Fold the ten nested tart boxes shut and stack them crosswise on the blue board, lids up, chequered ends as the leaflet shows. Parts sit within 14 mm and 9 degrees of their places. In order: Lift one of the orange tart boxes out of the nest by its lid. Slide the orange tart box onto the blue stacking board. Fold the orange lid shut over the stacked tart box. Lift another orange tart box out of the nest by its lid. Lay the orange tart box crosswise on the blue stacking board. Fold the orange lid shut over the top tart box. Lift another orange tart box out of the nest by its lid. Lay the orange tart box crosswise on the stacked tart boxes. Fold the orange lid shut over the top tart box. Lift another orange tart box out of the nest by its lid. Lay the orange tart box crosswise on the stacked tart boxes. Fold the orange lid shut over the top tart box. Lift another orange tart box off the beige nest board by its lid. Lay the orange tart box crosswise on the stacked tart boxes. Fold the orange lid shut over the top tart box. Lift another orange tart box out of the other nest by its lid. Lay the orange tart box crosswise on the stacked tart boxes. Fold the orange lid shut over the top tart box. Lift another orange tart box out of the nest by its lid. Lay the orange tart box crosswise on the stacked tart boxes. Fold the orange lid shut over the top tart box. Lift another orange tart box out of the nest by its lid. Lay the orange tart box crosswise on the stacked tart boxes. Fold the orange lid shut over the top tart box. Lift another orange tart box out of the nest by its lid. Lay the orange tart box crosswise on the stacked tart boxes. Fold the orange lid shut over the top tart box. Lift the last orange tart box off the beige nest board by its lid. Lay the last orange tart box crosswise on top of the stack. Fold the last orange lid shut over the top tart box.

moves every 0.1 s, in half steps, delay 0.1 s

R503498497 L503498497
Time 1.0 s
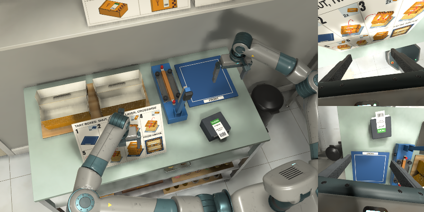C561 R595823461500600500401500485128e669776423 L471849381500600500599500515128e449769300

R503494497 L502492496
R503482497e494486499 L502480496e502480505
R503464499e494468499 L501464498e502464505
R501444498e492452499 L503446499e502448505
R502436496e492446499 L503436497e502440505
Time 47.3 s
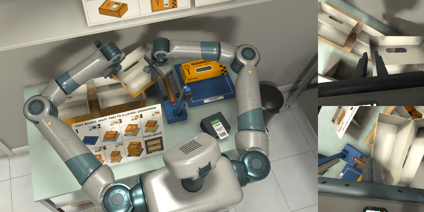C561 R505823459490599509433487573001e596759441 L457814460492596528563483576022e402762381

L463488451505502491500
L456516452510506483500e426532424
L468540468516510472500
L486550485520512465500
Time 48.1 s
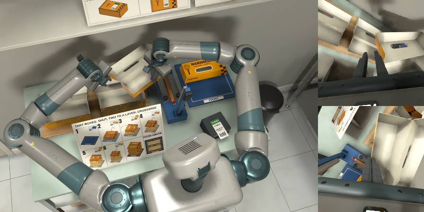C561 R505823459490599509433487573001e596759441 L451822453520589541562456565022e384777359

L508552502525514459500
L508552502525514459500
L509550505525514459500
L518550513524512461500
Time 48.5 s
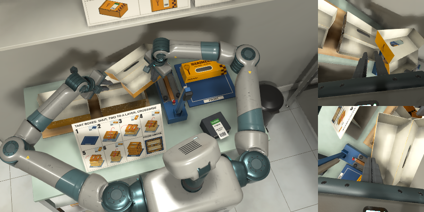C561 R505823459490599509433487573001e596759441 L452831454542576550554435553022e379789347

L537546523523510463500e507570483
L559534542519508471500e521558519
L574512560513506482500
L559478570
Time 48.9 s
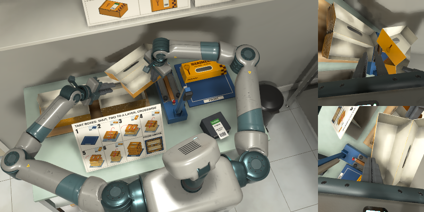C561 R505823459490599509433487573001e597759441 L458838459559560555543420541022e381799347

L520440571
R502498497500500500500 L488404558
L482378536
L495370509e501442523
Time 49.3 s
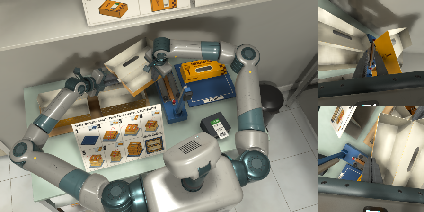C561 R506823460491599510434486574001e596759441 L461830469561557555542418539022e384796355

L520370481e495434513
L546386455
R503500495 L565410434
L572442426
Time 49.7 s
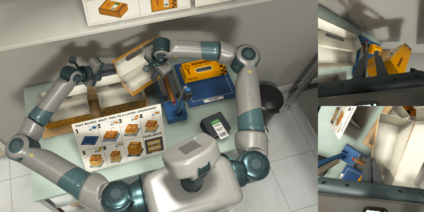C561 R505823459490599509434486574001e597759441 L464810467561557556541418539022e382786355

L562470432
L545488449
hold
L512498486
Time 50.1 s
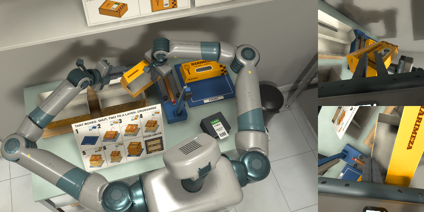C561 R505823459490599509433487573001e596759441 L473805457560557556542418539022e381784354

L507498492
hold
hold
R503498499 L486488488
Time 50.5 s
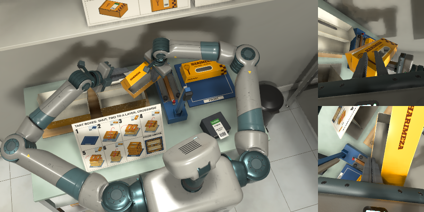C561 R505823459490599509432487572001e596759441 L473805456560557556542418539022e381784353

R506500501500504500500 L464480478
R524504507500506500500 L432468466
R547510511502508501500 L408466459499500502500
R579520515502512501500 L391486466496502507500
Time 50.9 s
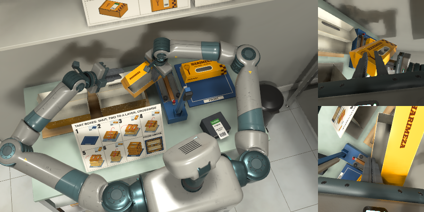C561 R508824460491599510433487573001e599760441 L464802452560557556542418539022e377783346

R604530520502514501500 L382516477495504513500e480494450
R621536525502516501500 L381546490491506520500e488500468
R628540529501516503500 L381564499491508525500e493500480
R630540530501516503500 L380572501490508526500
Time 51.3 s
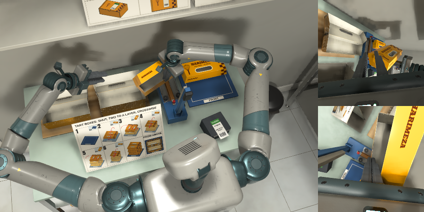C561 R525829464491599512440485578001e615763439 L445806450556565552550424541022e375782338

R631538528501516503500e612524469 L378576500490508526500
R632536527502516501500e605520465 L378576500491506527500
R632536527502516501500 L378576500490506529500
R632538527502516501500 L379576503490506529500
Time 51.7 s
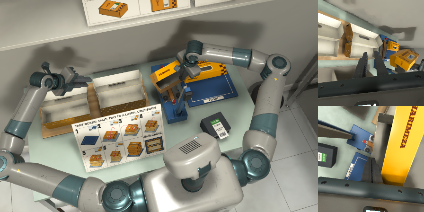C561 R546835469491599513447484583001e634767434 L425819450548575546562434542022e374783337

R633540529502518501500 L379576503490508529500
R630546530499518502500 L379576503490508529500
R627554528500518500500 L377576502490508529500
R620564527500518500500 L376574503492506530500e510508527
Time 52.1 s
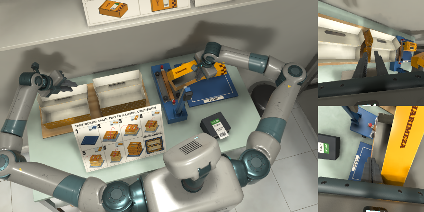C561 R567843474491599514456483588001e649772426 L405832451538584539573447542022e375784339

R612572525500518500500e557530461 L376574503493506528500e511504529
R605586522498518499500 L376574503492506530500
R592596520499518497500 L376574503492506530500
R577608518499518497500 L374574502494506531500
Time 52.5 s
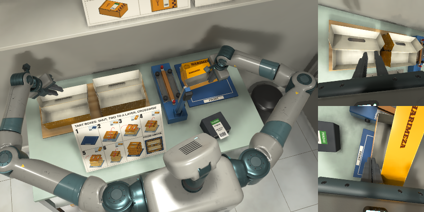C561 R584856479493599514465484592001e658777420 L385844452526590534582460541022e377785343

R564610518499518497500 L374574502495506529500
R545598514499514497500 L377572502495506529500
R531580511499510497500 L382570502495506529500
R516550504499506497500 L398558502497506526500
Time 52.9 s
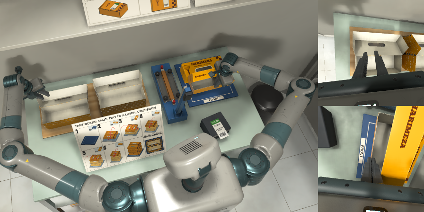C561 R592873482495599513472486595001e658784419 L365856452514594530589475539022e380788349

R509524500 L421544501497504521500
L450526499
hold
hold
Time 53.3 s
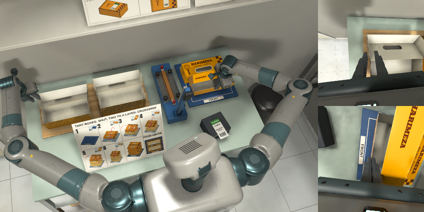C561 R593876482497599513474486596001e658786419 L354862453506596529591483537022e382790353

hold
hold
R497520505 L502514505497500501500
R495540509501500503500 L502530513494500499500
R494550510e479520513 L503540515
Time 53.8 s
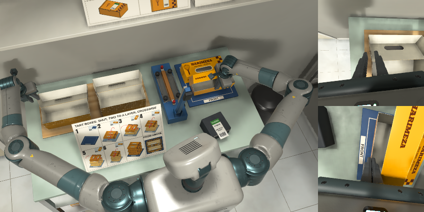C561 R593877482497599513474486596001e657787420 L354863453506596528591484537022e383791356

R497546510 L506538515496500500500
R498530503 L505524507
R501514498500500500513 L503510499499500502478
R503506490
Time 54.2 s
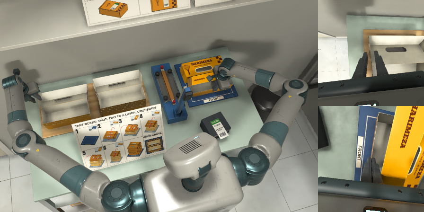C561 R592884484495599513474486595001e655789421 L354869455506596526591484538022e387793361

R505506487
R503500490 L503498499
R503496495502500501500
R501488494508500502500 L503498499501500498500
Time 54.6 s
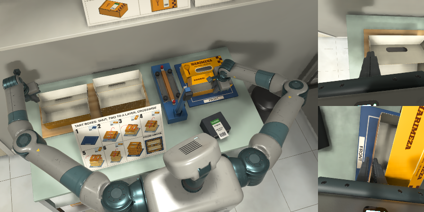C561 R592885483496599513474486595014e656789420 L354869455506597525591485538000e387793361

R501476494519500504500 L501496498502500497500
R502456488528500507500 L501494498503500495500
R501438482536500509500 L502490497
R497412473538500510500 L502486497503500495500
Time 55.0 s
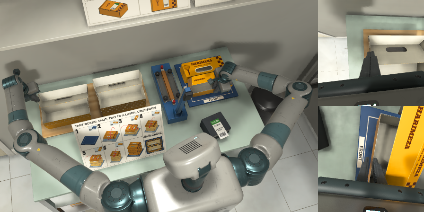C561 R593881482494597523474476594014e663787415 L354869456508596526591483538000e387793362

R493392468535500511500 L501486494
R493374480524500507500 L500488496500500496500
R492372502e516458488
R483398546e483460522
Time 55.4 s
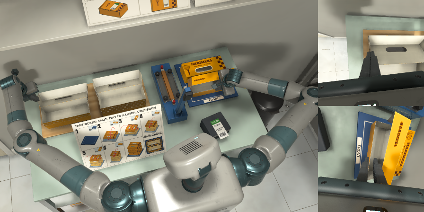C561 R592864478489591540476458588014e671782408 L354868455509596526591481537000e388793362

R474432586
R468466613
R466486621
R471506603
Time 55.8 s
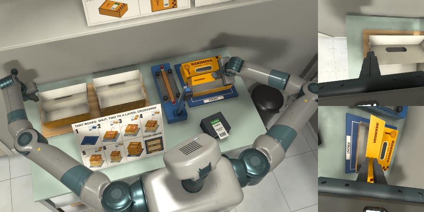C561 R588853492489591540476458587014e662779416 L354868456510596526591481537000e388793363

R480520576 L503494495501500498500
R493528528
R505530487
R514534455 L505496496
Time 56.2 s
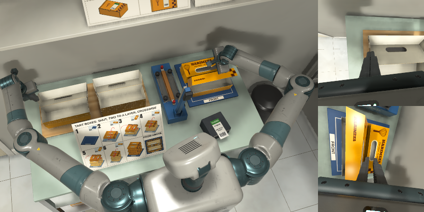C561 R584856503489591540476458588014e657781420 L354868456510596526591480537000e387793362

R517538441
R518546439e527512476
R515554444
R513562452
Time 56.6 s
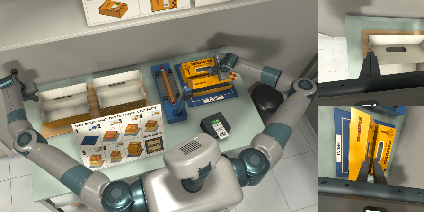C561 R587863494489591541476458587014e662783416 L354868455510596527591480537000e388793362

R510564462
R509560473
R506556481
R504546489
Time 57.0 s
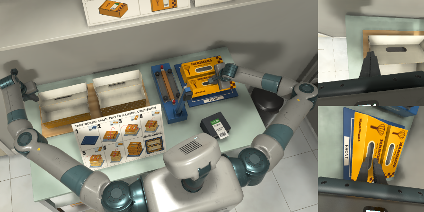C561 R588873489489591541476458587014e663788414 L354868455510596526591480537000e388793362

R502536492
hold
hold
R502492492
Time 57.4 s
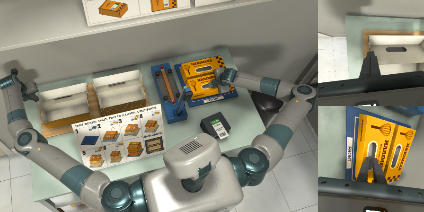C561 R589878488489591541476458587014e663790414 L354868455510596527591480537000e388793362

R503478486
R505458480
R508442474
R508442474 L503490495499500502500
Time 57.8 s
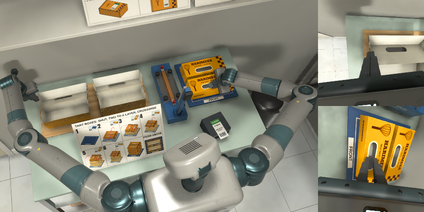C561 R589875486489591541476458587014e665787412 L354868456510596526591480537000e388793362

R507450476 L505488496499500506500e500488500
R504468484 L505488496498500508500
L504492498498498508500
hold
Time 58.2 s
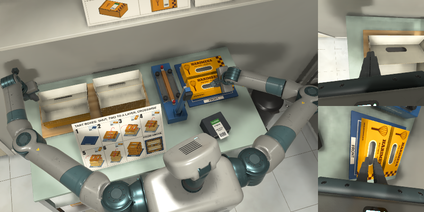C561 R590867483489591541476458587014e668785411 L354867455506596526591484538000e386791361

L504496498498500503500
L502496497498500503500
L505496496500500504500
L505496496499500506500
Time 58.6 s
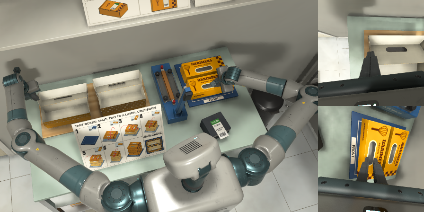C561 R590867483489591541476458587014e668785411 L354867456504597525591487538000e386791361

hold
L502500497501500498500
L499504497503500490500
L499508497503500486500
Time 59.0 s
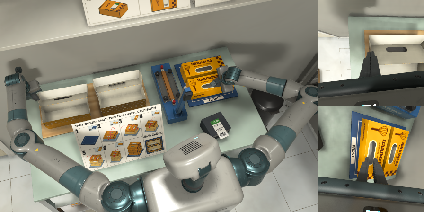C561 R590867483489591541476458587014e668785411 L355867455502597525592488538000e386791360

R501498498 L499508497502500488500
L500506496503500490500
L500504496502500492500
L500504496501500494500
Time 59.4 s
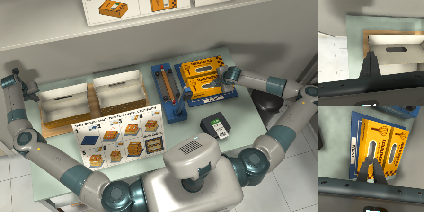C561 R590867483489591541476458587014e668785411 L354868456509596526591481538000e387793362

L502502497501500494500
L504484498499500502500
L505462498500500509500
L507442499499500511500
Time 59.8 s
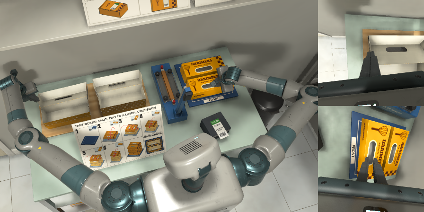C561 R590867483489591541476458587014e668785411 L354868455511596526590480538000e387792362

L509436496
L511442497
L510456499
L507474499
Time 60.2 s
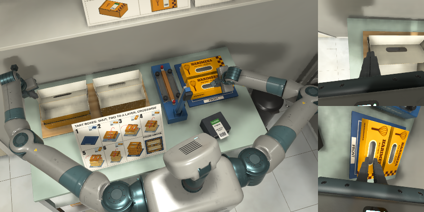C561 R590867483489591541476458587014e668785411 L355859455507596526591484538000e385788360

hold
L504494498
hold
hold
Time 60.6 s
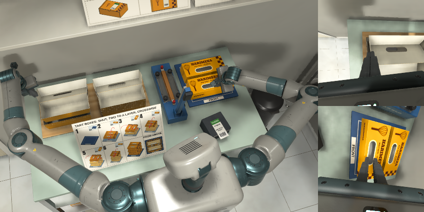C561 R590867483489591541476458587014e668785411 L356857456507596526591484538000e385787360

R491490495500508500520 L506474494499500497500
R482480492497518501500 L510446490500498496500
R467468488494530499500 L524414482499492493500e484458475
R457458483491540500500e446486550 L544394472500486491500
R450452479489546499500 L570388471500480488500
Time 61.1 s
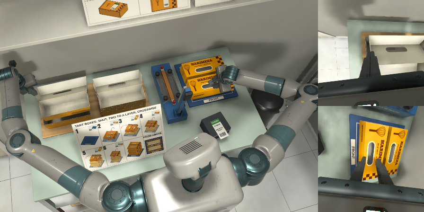C561 R587864482493591540485460590034e663784415 L358848455508596526590482540000e382782355

R448450478488550500500 L592394472499478490500
R448450478488550500500 L612410481498478492500
R448452478488550500500 L626424489498478495500
R447450479490550501500 L634438498498478496500
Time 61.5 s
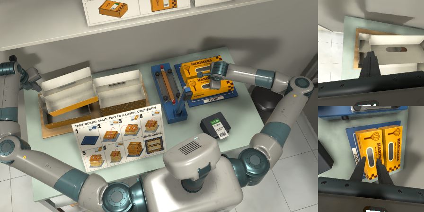C561 R578857478503594534511465593034e653781423 L372832451509596527583478551000e378776348

R447450477489550503500 L640450501498478499500
R445450476489550503500 L644458506498478499500
R445450476488550505500e450490531 L645464508499478502500e520480541
R445450476490550506500e431478537 L645470511499480502500e526480552
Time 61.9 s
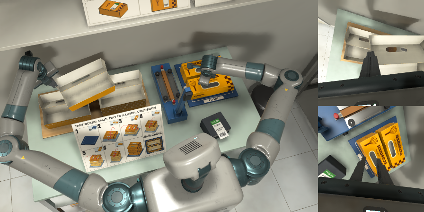C561 R570849475510596527537472588034e642779430 L394825452506596527576478561000e379774350

R445450476490550506500e430476534 L645472511498480503500e533478560
R444450477490552506500e428472533 L645474511498480503500e539482568
R442450476492550507500e433480529 L644474513498480503500e548482578
R442450476491550508500e436482524 L644476513499480502500e553482581
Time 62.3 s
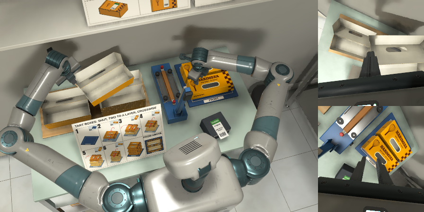C561 R560841472513598518562478576034e632775435 L417821454500596527569481570000e385770360

R442450476492550509500 L644476513499480502500e562478586
R442450476492550509500 L643476512501480503500
R442450476494550510500 L639474510501482503500
R439452477494550510500 L620478508501484503500
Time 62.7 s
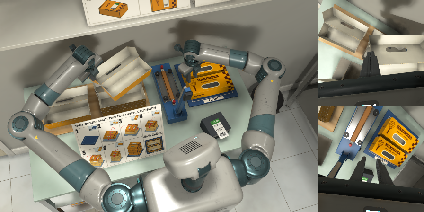C561 R551833468512599509581485556034e623772438 L440817457495596526561482578000e394766373

R439452477494550510500e449466513 L594482505499488502500
R437454478494550510500e453458510 L558488503500492500500
R437454478496550511500e454456508
R436454480499550511500
